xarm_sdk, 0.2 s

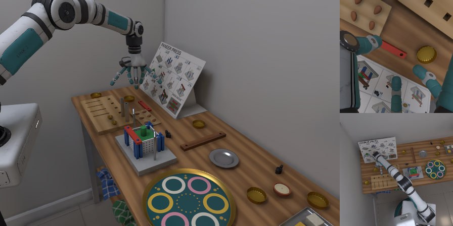R 540 492 954, 0 -6 -100, 13 99 -6, 65, tips 0 -47 147, 113 -37 129, 22 30 147, -22 30 147, -112 -37 129. Base. Camera 393 -623 1416, 24 84 -49, 96 -26 3
arm.set_servo_cartesian([540.4, 492.4, 954.1, -176.4, 0.8, 172.3])
arm.set_gripper_position(347)
arm.move_thumb(0.0, -47.0, 146.9)
arm.move_index(112.7, -36.7, 128.8)
arm.move_middle(21.8, 29.8, 146.9)
arm.move_ring(-21.7, 30.0, 146.9)
arm.move_little(-112.3, -36.6, 129.2)
base.move(0.0, 0.0, 0.0)

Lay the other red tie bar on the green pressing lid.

arm.set_servo_cartesian([543.8, 493.0, 954.7, -176.8, 0.2, 196.3])
arm.set_gripper_position(297)
arm.move_thumb(0.0, -36.0, 146.9)
arm.move_index(112.0, -36.4, 129.1)
arm.move_middle(20.3, 28.2, 146.9)
arm.move_ring(-20.2, 28.0, 146.9)
arm.move_little(-112.8, -36.3, 128.9)
base.move(-0.1, -0.1, 0.0)
